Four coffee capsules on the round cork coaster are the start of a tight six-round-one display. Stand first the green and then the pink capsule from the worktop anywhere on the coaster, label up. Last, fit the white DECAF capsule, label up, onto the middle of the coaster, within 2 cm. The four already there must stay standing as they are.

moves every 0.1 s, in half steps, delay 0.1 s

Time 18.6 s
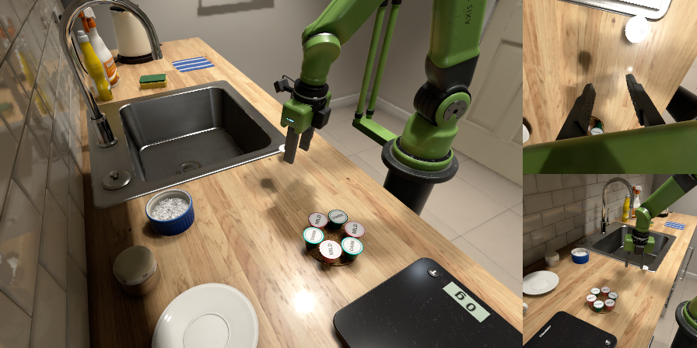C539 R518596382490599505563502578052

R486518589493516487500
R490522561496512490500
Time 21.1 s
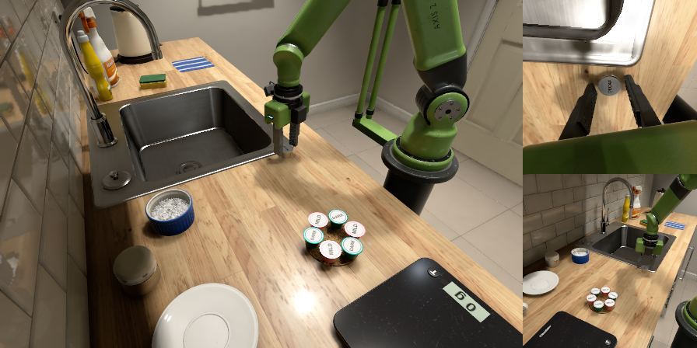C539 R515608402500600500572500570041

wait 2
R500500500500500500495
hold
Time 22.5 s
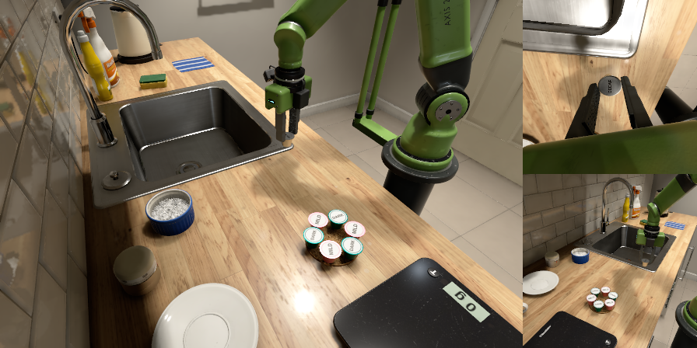C539 R515596400499600500569500572036

R528494391500482500500
R528500386499482499500
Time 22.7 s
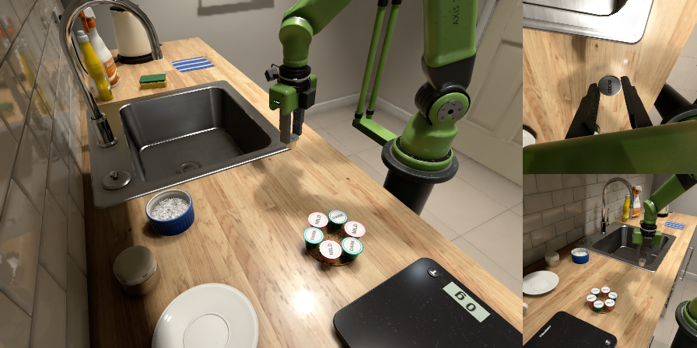C539 R518595391500600501565500576036

R529500384499480499500
R529500384499480499500
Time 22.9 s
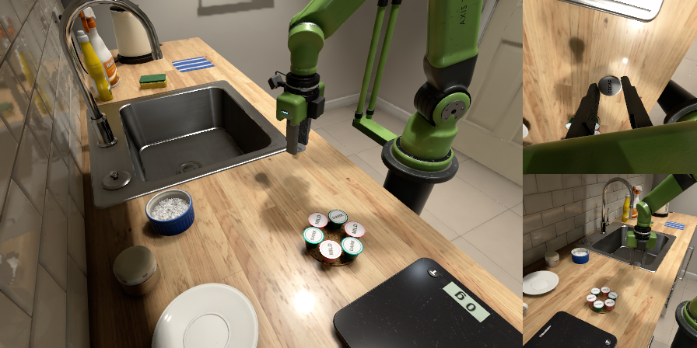C539 R520594383499600501561500579036

R529502384497482500500
R529502384497482500500
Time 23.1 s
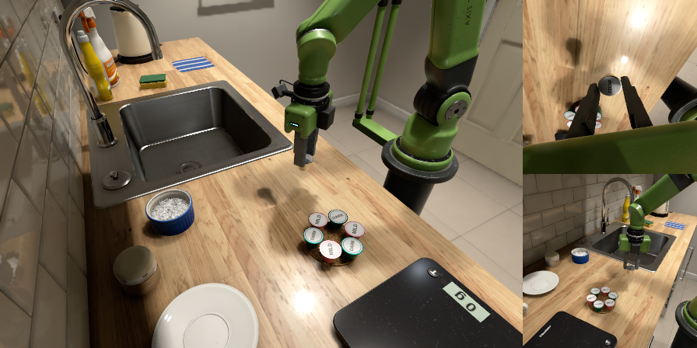C539 R522594372500600501556499583036

R529502384497482500500
R528502386499482499500
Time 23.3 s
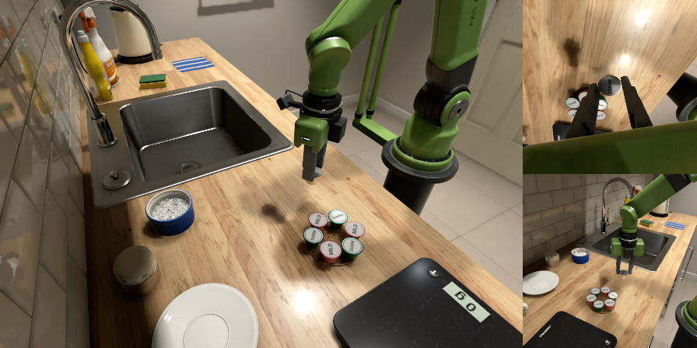C539 R526594358500600501549500587036

R528506389499482499500
R525508400499482499500
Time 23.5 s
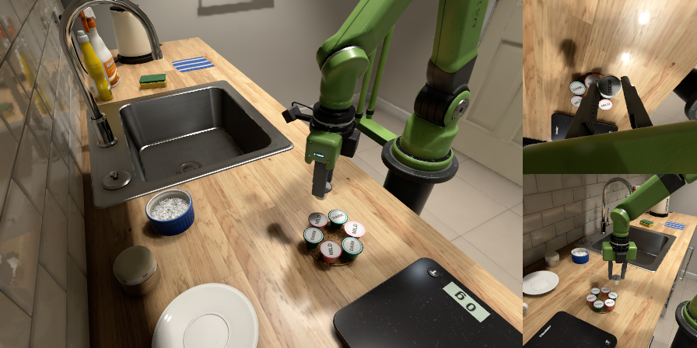C539 R528595347500600501544499590036

R521510418497484500500
R513512442497488500500
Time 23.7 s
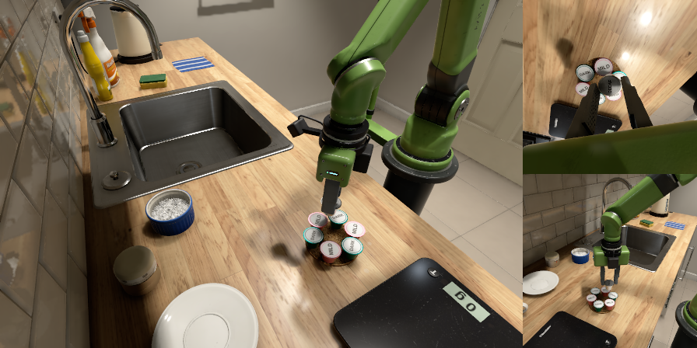C539 R531595338500600501539499592036

R507512468
R503512486
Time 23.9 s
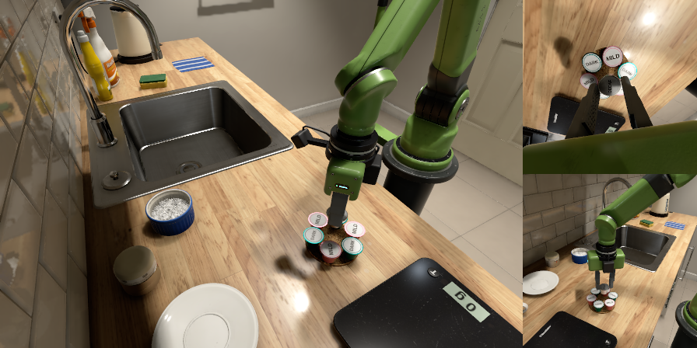C539 R532596333500600500535500594036

R500508497500500500500
hold
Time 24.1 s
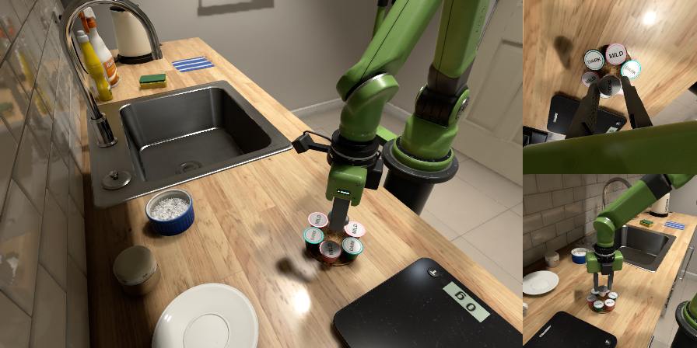C539 R532597332500600500535500594036

hold
hold
hold
